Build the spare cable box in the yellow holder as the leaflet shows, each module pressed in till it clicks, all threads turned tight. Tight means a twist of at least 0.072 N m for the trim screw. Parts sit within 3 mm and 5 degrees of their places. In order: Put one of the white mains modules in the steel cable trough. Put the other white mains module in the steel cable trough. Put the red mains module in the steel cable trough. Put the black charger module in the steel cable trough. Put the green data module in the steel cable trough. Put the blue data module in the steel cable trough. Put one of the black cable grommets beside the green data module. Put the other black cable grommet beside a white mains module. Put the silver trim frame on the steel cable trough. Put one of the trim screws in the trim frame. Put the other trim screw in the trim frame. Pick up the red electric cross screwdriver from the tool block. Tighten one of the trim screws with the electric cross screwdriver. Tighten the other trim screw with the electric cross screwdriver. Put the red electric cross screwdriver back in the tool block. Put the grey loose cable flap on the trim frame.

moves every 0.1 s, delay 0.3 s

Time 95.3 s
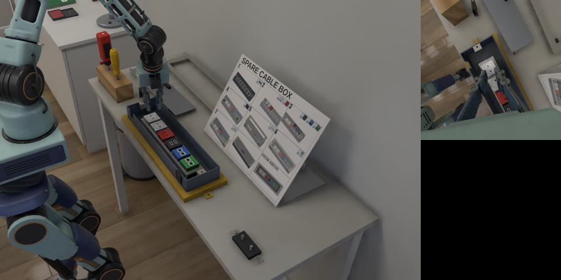C540 R449716561491596528595501530020e397584543

R482500552513505503500e497505508
R481501552512505502500
R483501549511504501500
R485500545509504501500
R489500534507503501500
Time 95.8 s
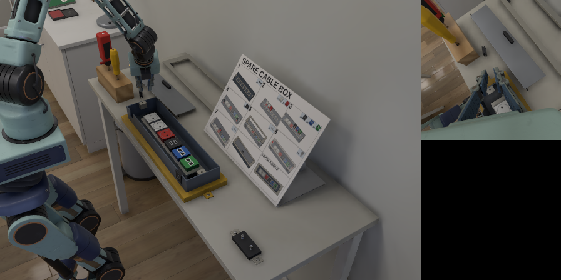C540 R439716589489586549598501521019e395584545

R492500523505502501500
R497501511
hold
R500500500
hold
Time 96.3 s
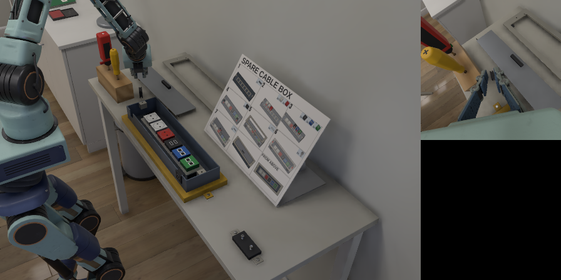C540 R432716608490579560599501516019e394587549

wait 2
R498507499
R496513498e500508510
R496517498501500499500
R498518499
R500519500500500500500
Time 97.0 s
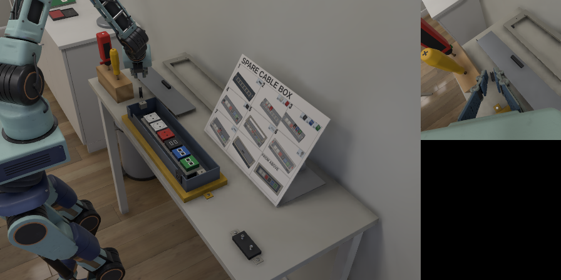C540 R432717608490579561599500516019e394588550

R501519500
R500519500
R500518500
R500518500
R500516500
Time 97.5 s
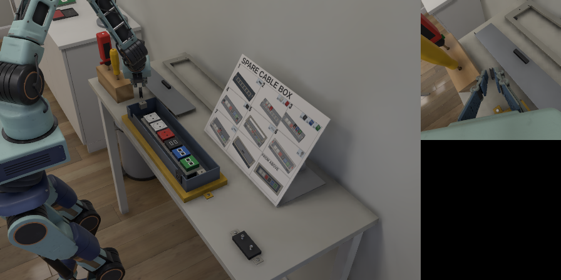C540 R431727608490579561599500516019e396595556

R500509500
hold
hold
R500500500500500500481
hold
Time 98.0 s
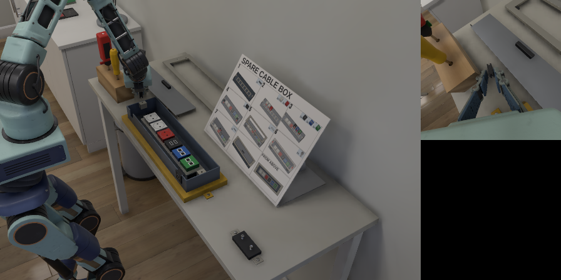C540 R431736608490579561599500516019e399601561

hold
hold
hold
hold
hold
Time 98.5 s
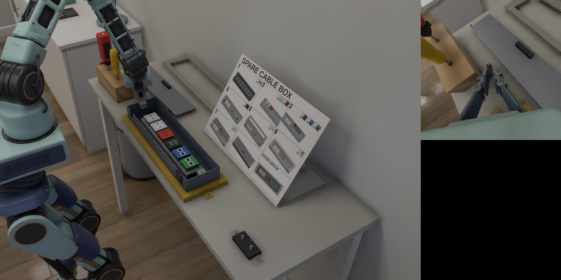C540 R431735608490579561599500516012e399601561

hold
R500492500
R500483500e493488492
R500475499e490481488
R500471498e491478483
R500471490500497500500
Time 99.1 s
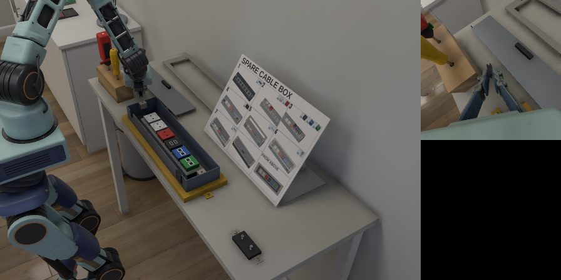C540 R431733608490579561599500516011e399600560

R501475479500494500500
R502478465500491501500
R502483454500489501500
R502486448500488501500
R503489445500487500500e513493483
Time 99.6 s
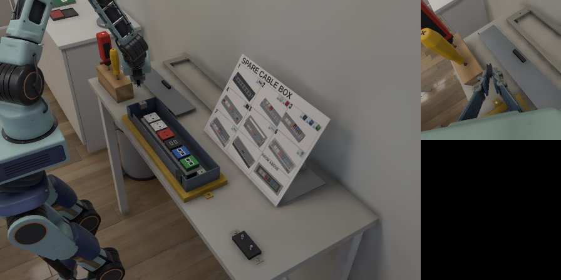C540 R431719601487579560598499521011e395589551

R503492445500487500500e514496486
R502494447499488501500e517499488
R502498452499489501500e518502491
R502504460500491501500e518506496
R501511477e516510502
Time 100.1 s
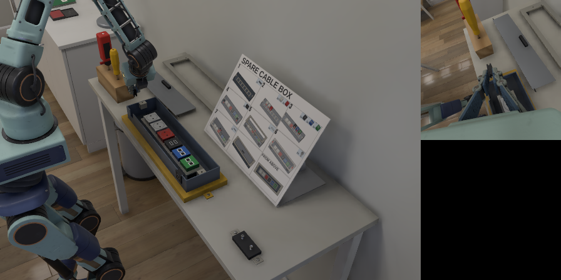C540 R432712573475579557591499542011e402583540

R501514490499498500500e513510506
R501510497
hold
hold
hold
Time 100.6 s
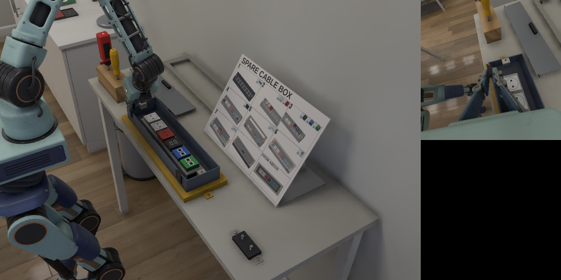C540 R433716559468579553586500551011e410586538

hold
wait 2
R498502500500499501500
R496504500500498502500
R497504500
R499504500
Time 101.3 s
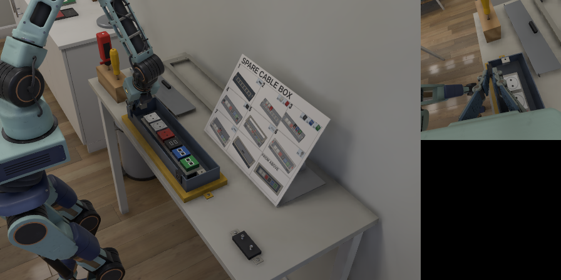C540 R433716559469579553586500551011e411586538

R499506500
R500509500
R500510499
R500510499
hold
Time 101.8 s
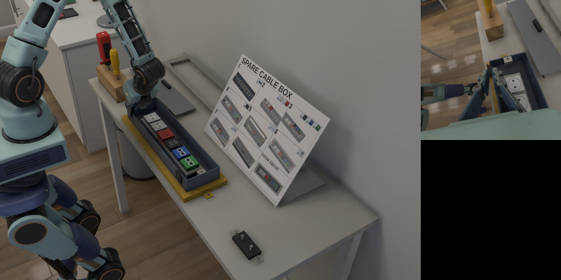C540 R432719559466578552585501553011e413589540

R500502501
hold
R500500500
R500501500
R500505500
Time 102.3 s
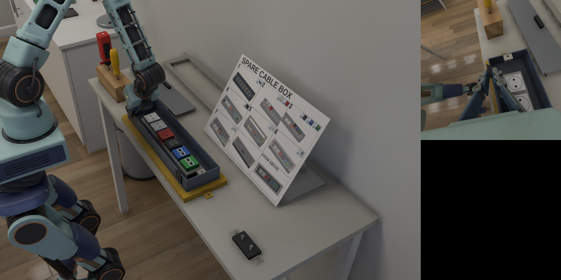C540 R432722558467578552585501553011e415591541

R500510500
R500512500
R500511500
hold
R500503500
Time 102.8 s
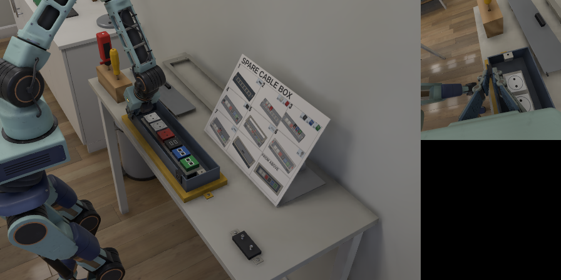C540 R432725558466578552585501553011e417593542

hold
hold
R500501501500500500515
R500500501
R500499501
hold
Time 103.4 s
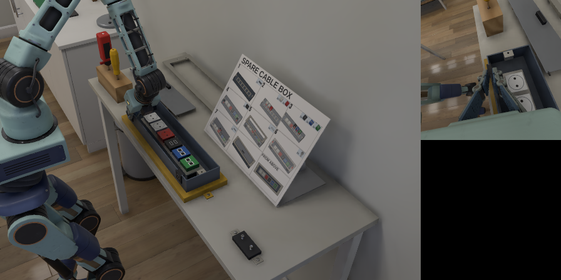C540 R432727558466578553585501553011e419595543

hold
hold
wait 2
R500489499
R501479501e484484494
R504478507499500499500e481484496
